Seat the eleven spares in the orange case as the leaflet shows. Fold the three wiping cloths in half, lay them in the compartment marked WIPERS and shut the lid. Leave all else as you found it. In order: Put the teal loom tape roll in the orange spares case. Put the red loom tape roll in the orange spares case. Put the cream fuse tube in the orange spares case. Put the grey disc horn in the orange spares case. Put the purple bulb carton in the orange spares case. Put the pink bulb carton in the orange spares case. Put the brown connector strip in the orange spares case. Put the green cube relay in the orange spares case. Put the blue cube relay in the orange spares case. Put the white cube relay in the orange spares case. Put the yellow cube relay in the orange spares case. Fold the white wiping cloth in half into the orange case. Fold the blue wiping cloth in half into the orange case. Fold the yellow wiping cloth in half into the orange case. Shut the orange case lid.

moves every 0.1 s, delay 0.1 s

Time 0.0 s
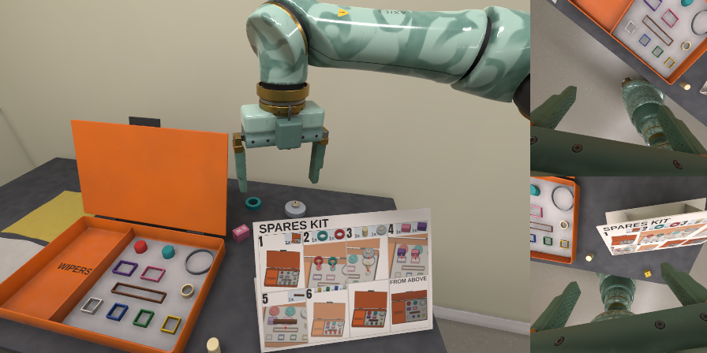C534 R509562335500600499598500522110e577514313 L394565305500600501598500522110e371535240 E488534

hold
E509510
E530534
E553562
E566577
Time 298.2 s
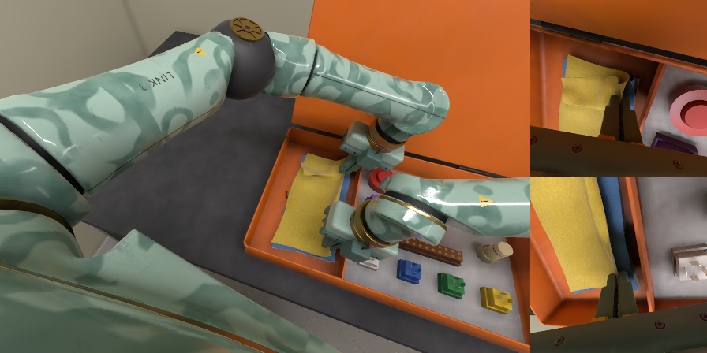C557 R534623288474596509591527468002e608535262 L550622333474596509591527468002e495548323 E529557

hold
hold
L500501500500500498500
L500503500499500497500
L500504499499500497500
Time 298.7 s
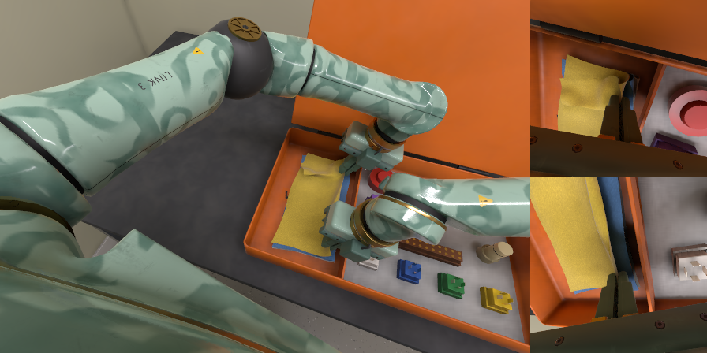C557 R534623288474596509591527468002e608535262 L550623333476597509591526468002e494548324 E529557

L501504499498500497511
L500502500499500498500
hold
hold
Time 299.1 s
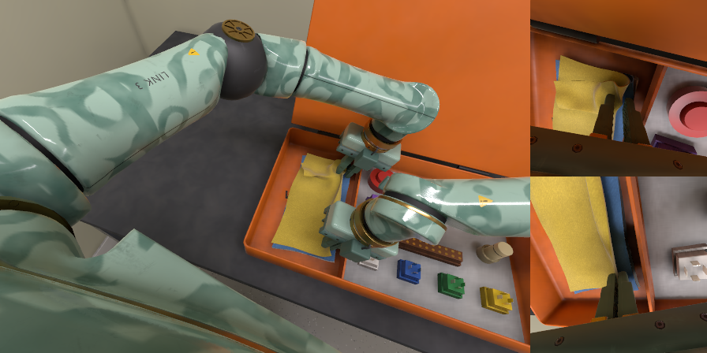C557 R534623288474596509591527468002e608535262 L550624333479598507592522468013e492549325 E529557

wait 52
R500500499500500500512
hold
hold
hold
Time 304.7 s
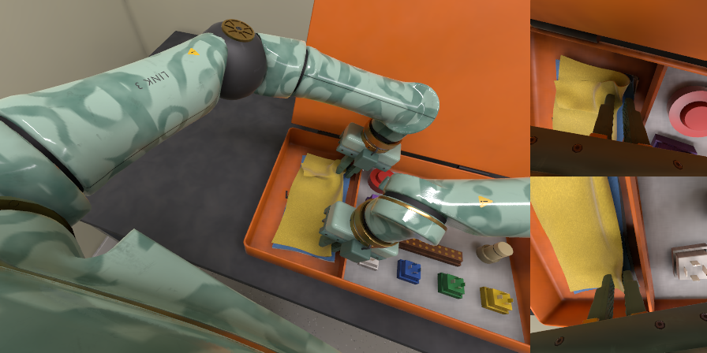C557 R534623288474596509591527468014e608535262 L550624333479598507592522468013e492549325 E529557

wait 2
R500497500 L500498499
R502492499 L501495499
R503486498 L502490499
R505482498 L503485499
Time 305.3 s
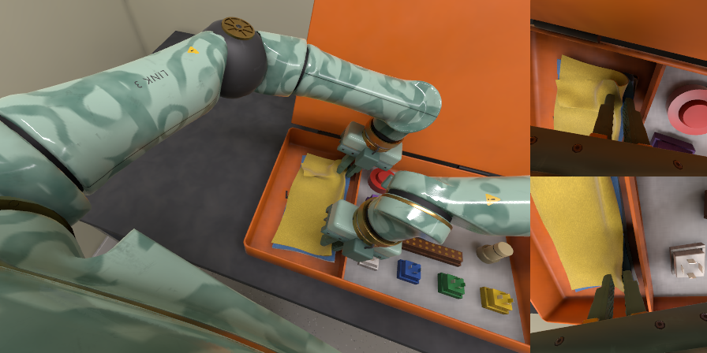C557 R534620288474596509591527468014e608534261 L550623333479598507592522468013e492549325 E529557

R507477497499502499500 L501484499500500499500
R509472496498504498500 L496485500499500497500
R512471494498505497500 L491487501499500495500
R516472492497507496500 L488489502500500494500
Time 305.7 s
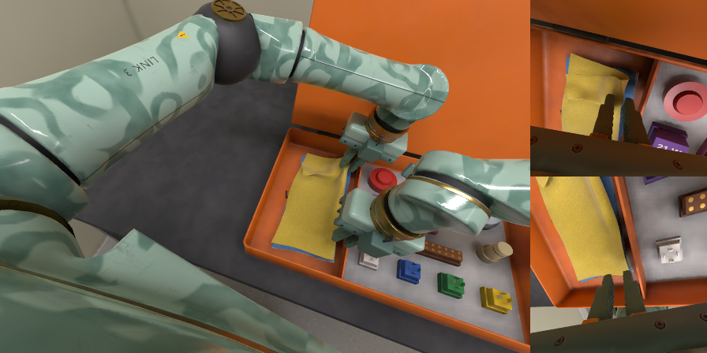C557 R538610286477597509590525464014e611526258 L550616333482598507593519467013e490545327 E529557

R521477488497507496500 L487492501499501494500
R525482486497506496500 L486493500499501494500
R528487484497506496504 L485495499500500495500
R530490482497507496500 L485497498500500497500
